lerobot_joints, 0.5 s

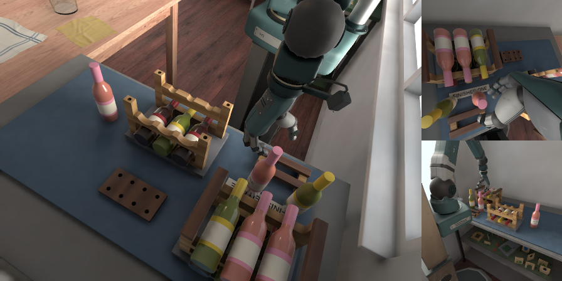R joints -21 23 112 42 65, 470 201 1042, -39 43 -81, 61 -54 -58, 48, tips 15 15 124, 24 79 126, 6 78 125. Torso joints 718. Base. Camera 815 226 1427, -53 -27 -81, -61 78 13
{"j1.pos": -21.5, "j2.pos": 22.6, "j3.pos": 112.5, "j4.pos": 41.7, "j5.pos": 65.2, "grip.pos": 50, "thumb_x.pos": 14.8, "thumb_y.pos": 15.1, "thumb_z.pos": 124.5, "index_x.pos": 24.1, "index_y.pos": 78.6, "index_z.pos": 125.6, "middle_x.pos": 6.5, "middle_y.pos": 78.4, "middle_z.pos": 125.0, "t1.pos": 718.4, "forward.pos": 0.0, "left.pos": 0.0, "turn_left.pos": 0.0}

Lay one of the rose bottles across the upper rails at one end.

{"j1.pos": -22.4, "j2.pos": 24.4, "j3.pos": 110.6, "j4.pos": 44.8, "j5.pos": 71.3, "grip.pos": 51, "thumb_x.pos": 14.9, "thumb_y.pos": 14.8, "thumb_z.pos": 124.5, "index_x.pos": 24.0, "index_y.pos": 78.7, "index_z.pos": 125.5, "middle_x.pos": 6.5, "middle_y.pos": 78.4, "middle_z.pos": 125.0, "t1.pos": 718.4, "forward.pos": -0.1, "left.pos": 0.0, "turn_left.pos": 0.0}
